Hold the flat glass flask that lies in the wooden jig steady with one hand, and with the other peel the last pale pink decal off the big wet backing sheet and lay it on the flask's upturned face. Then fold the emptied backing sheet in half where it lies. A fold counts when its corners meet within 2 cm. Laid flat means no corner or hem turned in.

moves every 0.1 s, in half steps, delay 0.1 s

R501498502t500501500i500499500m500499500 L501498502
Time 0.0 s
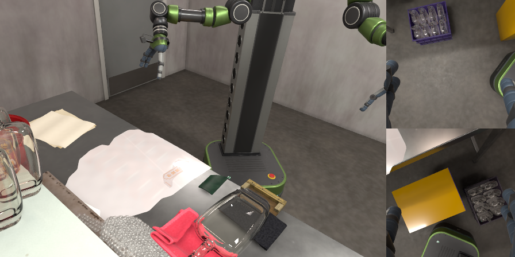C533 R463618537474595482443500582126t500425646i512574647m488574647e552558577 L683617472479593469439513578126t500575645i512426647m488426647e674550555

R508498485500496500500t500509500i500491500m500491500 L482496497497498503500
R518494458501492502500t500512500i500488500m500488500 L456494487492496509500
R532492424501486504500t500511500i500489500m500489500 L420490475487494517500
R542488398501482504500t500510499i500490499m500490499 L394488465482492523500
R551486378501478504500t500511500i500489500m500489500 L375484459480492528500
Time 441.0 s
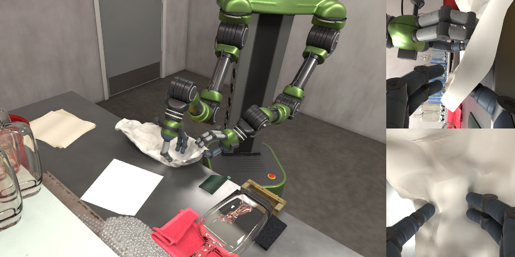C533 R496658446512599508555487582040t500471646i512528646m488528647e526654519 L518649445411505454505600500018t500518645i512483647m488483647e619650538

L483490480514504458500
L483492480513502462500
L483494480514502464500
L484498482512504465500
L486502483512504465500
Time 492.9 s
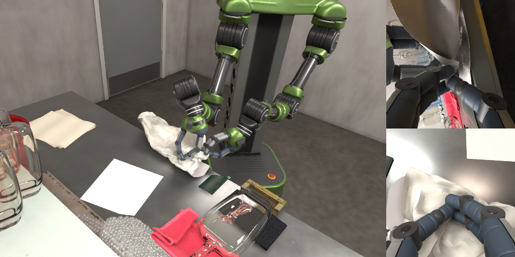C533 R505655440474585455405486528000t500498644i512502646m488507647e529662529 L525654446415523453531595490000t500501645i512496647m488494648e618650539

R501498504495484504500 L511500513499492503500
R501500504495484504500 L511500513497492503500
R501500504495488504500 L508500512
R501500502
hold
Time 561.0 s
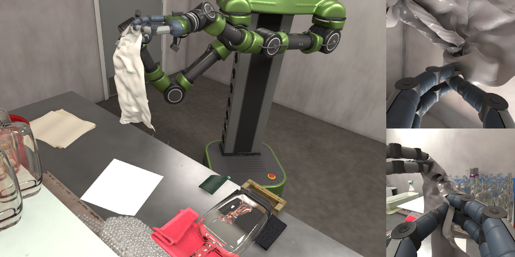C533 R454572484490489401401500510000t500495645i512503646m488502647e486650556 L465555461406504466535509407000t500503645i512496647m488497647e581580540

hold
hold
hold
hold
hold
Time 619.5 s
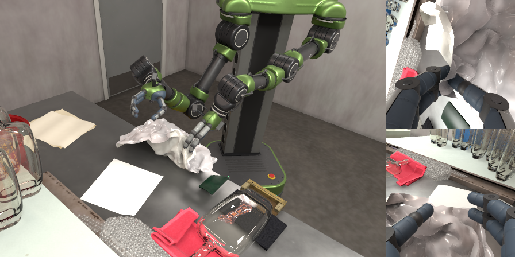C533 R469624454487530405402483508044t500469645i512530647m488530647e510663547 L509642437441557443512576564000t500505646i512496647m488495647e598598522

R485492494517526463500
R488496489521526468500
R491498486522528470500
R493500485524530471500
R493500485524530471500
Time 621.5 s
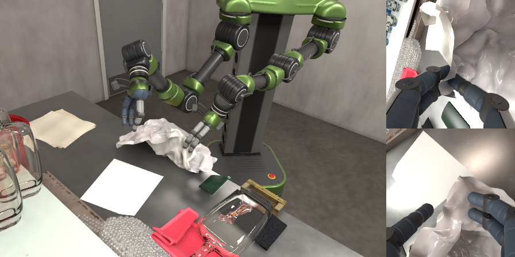C533 R460627442485593465450523583044t500469645i512530647m488530647e500642522 L509642437441557443512576564000t500505646i512496647m488495647e598599522

hold
hold
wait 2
R495504497508510493500t500505500i500495500m500495500
R489512493518520486500
R484516490527528481500t500505500i500495500m500495500
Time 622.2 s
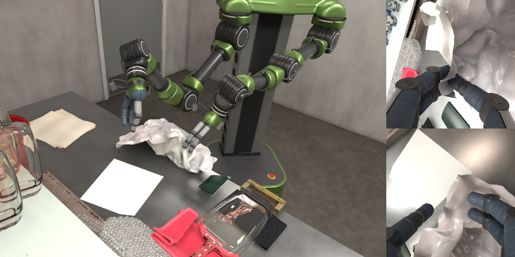C533 R459627442487594469454522586042t500470645i512529647m488529647e499639520 L509642437441557443512576564000t500505646i512496647m488495647e598599522

R484518489529532478500m500498500
R484518489531532477500t500508498i500494499m500494499
R482518491529532478500t500503500i500498500m500498500
R482518491529532478500t500499500i500500501m500500501
R482520491529532480500i500502501m500502501
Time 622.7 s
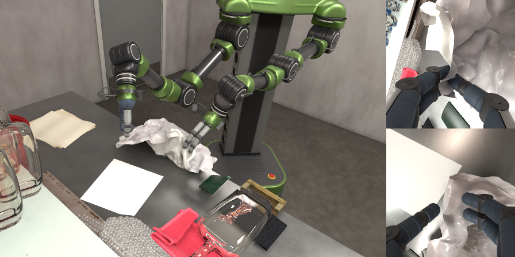C533 R456632439498599490475509596027t500478645i512522646m488522646e497630514 L509642436441557443512576564000t500505646i512496647m488495647e598599522

R482520489531532477500i500501500m500501500
R484520489529530480500
R490522495520522485500
R498526501
R504528505
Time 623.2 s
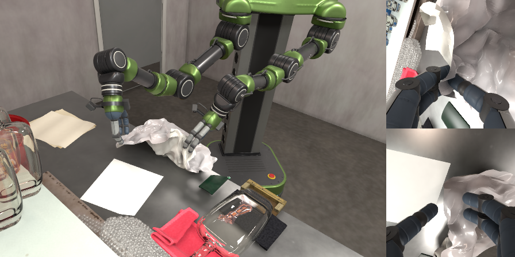C533 R453636438513599509496491600031t500475645i512524647m488524647e494618510 L508642436441557443512576564000t500505646i512496647m488495647e598599522

R506530506
R506530504
R506528504
R506520504
hold
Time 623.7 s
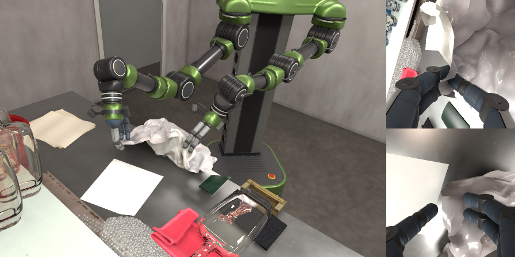C533 R453643438514598510498490599032t500475645i512524647m488524647e495622511 L509642436441557443512576564000t500505646i512496647m488495647e598599522

hold
hold
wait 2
R502500499t500502500i500497500m500498500
R502502499t500504500i500495500m500495500
Ri500495500
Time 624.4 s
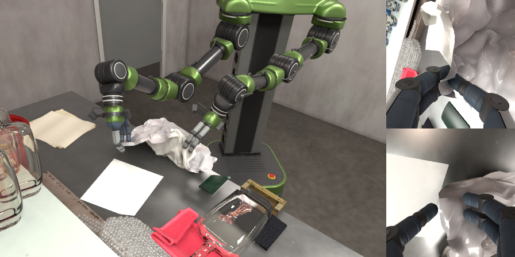C533 R453644438514598510498490599031t500475645i512523647m488523647e496623511 L509642436441557443512576564000t500505646i512496647m488495647e598599522

Rt500504500i500495500m500495500
Rt500504500i500495500m500495500
Rt500504500i500495500m500495500
Rt500504500i500495500m500495500
Rt500504500i500495500m500495500
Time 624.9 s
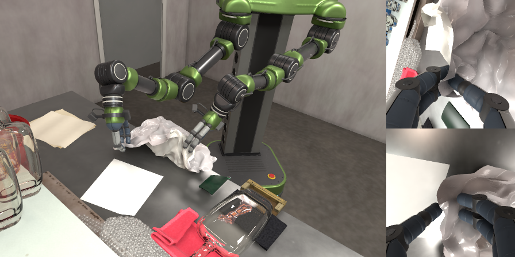C533 R453645438514598510498490599018t500481645i512516647m488516647e496623511 L508642436441557443512576564000t500505646i512496647m488495647e598599522

Rt500504500i500495500m500495500
Rt500504500i500495500m500495500
Rt500505500i500494500m500495500
Rt500504500i500494500m500495500
Rt500505500i500494500m500495500
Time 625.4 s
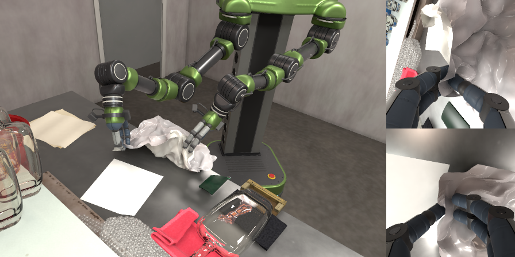C533 R453645438514598510498490599006t500487645i512509647m488509647e496623511 L509642436441557443512576564000t500505646i512496647m488495647e598599522

Rt500505500i500494499m500495500
Rt500505500i500493499m500495500
Rt500506500m500495500
Rt500507499
Rt500508496i500493497m500494497
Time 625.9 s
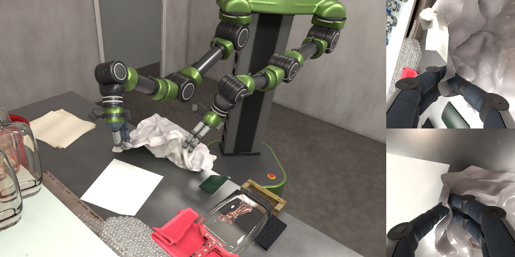C533 R453645438514598510498490599000t500490647i512504648m488504648e496623511 L509642436441557443512576564000t500505646i512496647m488495647e598599522

R501496504498502501500t500515492i500487494m500488494
R497488509497506503500t500520489i500482491m500484492
R494482515495510504500
R489476518496512506500i500484492
R490476520494512506500
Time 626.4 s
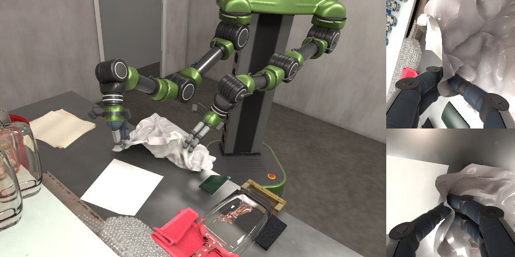C533 R453644439513599509500491600000t500493646i512502647m488501647e496624512 L508642436441557443512576564000t500505646i512496647m488495647e598599522

R488474521494514506500
R488474523494514506500
R483470526495516504500 L505494503501496502500
R481468533494518502500 L506492500499494504500
R476464537494518502500 L508490498499490504500
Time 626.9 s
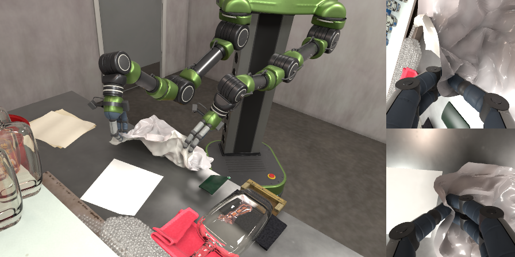C533 R450639442510599504510495599000t500493646i512502647m488501647e495627514 L509642436441557443512576564000t500505646i512496647m488495647e598598522

R477464539494518502500 L508492498499490504500
R477462539494518502500 L507488496499490504500
R478466537494518502500 L507492496499490504500
R485476526 L508494498
hold
